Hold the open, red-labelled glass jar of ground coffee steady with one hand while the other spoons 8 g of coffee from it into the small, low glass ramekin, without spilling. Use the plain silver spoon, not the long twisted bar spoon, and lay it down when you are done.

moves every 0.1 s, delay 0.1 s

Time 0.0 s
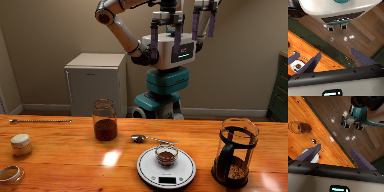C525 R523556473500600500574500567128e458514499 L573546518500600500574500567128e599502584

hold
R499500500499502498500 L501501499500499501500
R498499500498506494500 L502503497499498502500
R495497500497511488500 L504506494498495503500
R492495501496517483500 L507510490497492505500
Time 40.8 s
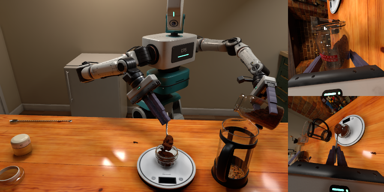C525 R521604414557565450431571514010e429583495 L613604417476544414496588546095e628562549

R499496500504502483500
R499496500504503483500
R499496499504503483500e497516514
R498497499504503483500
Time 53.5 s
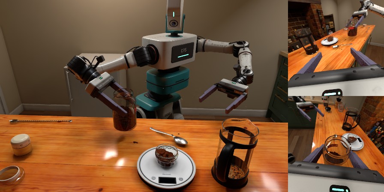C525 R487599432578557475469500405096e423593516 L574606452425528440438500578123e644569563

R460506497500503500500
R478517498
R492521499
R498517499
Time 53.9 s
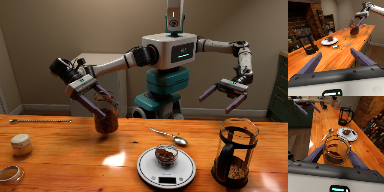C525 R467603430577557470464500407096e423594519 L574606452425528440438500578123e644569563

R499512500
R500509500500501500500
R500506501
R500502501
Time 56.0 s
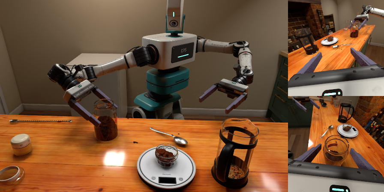C525 R463606432576557470463500407124e423594521 L574606452425528440438500578123e644569563

R480473508
R483475507
R487480505
R492486503
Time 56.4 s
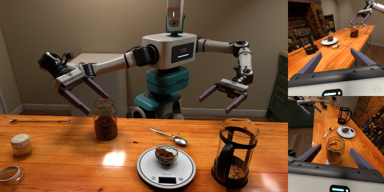C525 R454596435576557470463500407124e422591520 L574606452425528440438500578123e644569563

R496492501
hold
R500500500
hold
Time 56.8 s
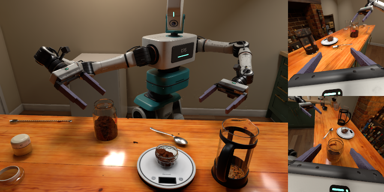C525 R452591436576557470464500407124e421588519 L574606452425528440438500578123e644569563

hold
hold
hold
R499501500
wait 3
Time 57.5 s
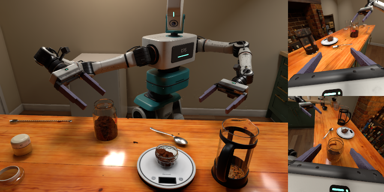C525 R452592436576557470464500407124e421589519 L574606452425528440438500578123e644569563

hold
hold
hold
hold
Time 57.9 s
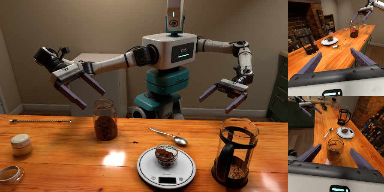C525 R452592436576557470463500407124e421589519 L574606452425528440438500578123e644569563

hold
hold
hold
hold
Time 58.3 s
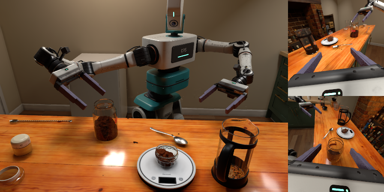C525 R452592436576557470463500407124e421589519 L574606452425528440438500578123e644569563

done
